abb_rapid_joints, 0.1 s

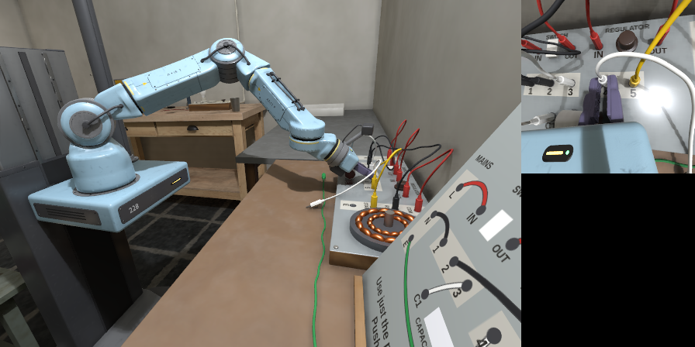R joints -44 68 -49 93 -21 -38 -100, 754 165 53, 81 13 -57, 16 -99 0, 11. Torso joints 514. Base. Camera 693 -494 304, -31 88 -35, 95 31 -7
MoveAbsJ [-44.4,68.3,-49.3,93.5,-21.3,-38.2,-99.8], vmax, fine, tool0;
g_MoveTo 10.8;
Set_torso [514.0];
Set_base [0.0,0.0,0.0];

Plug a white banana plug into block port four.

MoveAbsJ [-44.4,68.2,-49.3,93.5,-21.4,-38.1,-99.8], vmax, fine, tool0;
g_MoveTo 26.1;
Set_base [0.0,-0.1,0.0];
